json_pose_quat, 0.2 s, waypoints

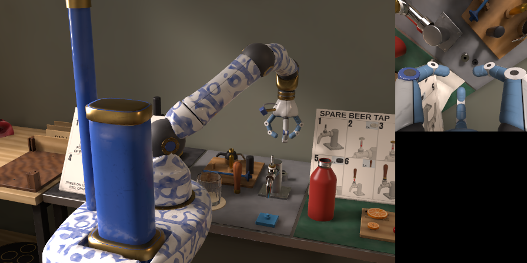R 575 -214 166, -2 0 -100, 96 28 -2, 47, tips 0 -32 133, 27 16 133, -27 16 132. Base. Camera -1066 -548 786, 87 35 -34, 37 -93 -1
{"arm": {"position": [0.575, -0.214, 0.166], "rotation": [0.009, -0.601, -0.799, 0.004], "gripper": 0.047, "thumb": [0.000, -0.032, 0.133], "index": [0.027, 0.016, 0.133], "middle": [-0.027, 0.016, 0.132]}, "base": [0.000, 0.000, 0.000]}

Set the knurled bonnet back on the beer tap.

{"arm": {"position": [0.591, -0.215, 0.117], "rotation": [0.003, -0.576, -0.817, 0.001], "thumb": [0.000, -0.031, 0.133], "index": [0.028, 0.016, 0.133]}}
